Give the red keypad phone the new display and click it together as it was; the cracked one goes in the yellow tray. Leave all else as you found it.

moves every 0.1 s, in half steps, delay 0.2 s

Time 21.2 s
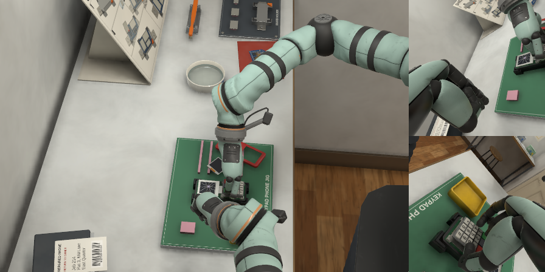C548 R518787466500600501492501400018t514517591i514560592m505536557e570741539 L503763428488598517560521422000t518464568i515463603m505463563e533706331

hold
hold
R511492501
R524486501
R539488502498502499500
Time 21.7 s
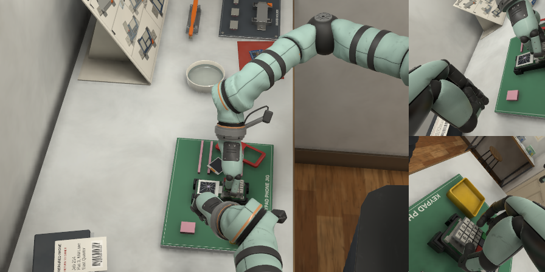C548 R518786466500600501492501400019t514517591i514560592m505537554e570740539 L503763428488598517560521422000t518464568i515463603m505463563e533706331

R553494502
R553500502
R546506503
R535516502500500500500 L500498500
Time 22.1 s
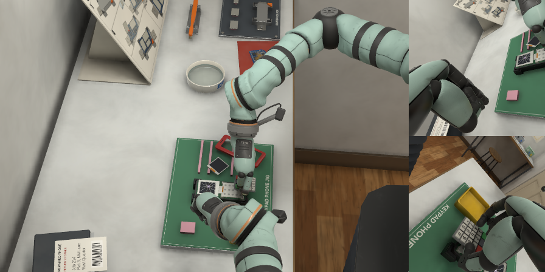C548 R526784467500600500491500400019t514517591i514560592m505537554e575739543 L503763428488598517560521422000t518464568i515463603m505463563e533706331

R524526501
R513534500
R504540500
R503530499
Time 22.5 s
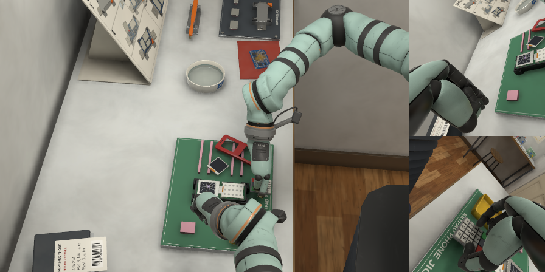C548 R533788467500600500490500400019t514517591i514560592m505537554e580741547 L503763428488598517560521422000t518464568i515463603m505463563e533706331

R503518499t500502499i500496498
R503508499t500501500i500499500
Rt500499500i500501500
Rt500498500i500502500
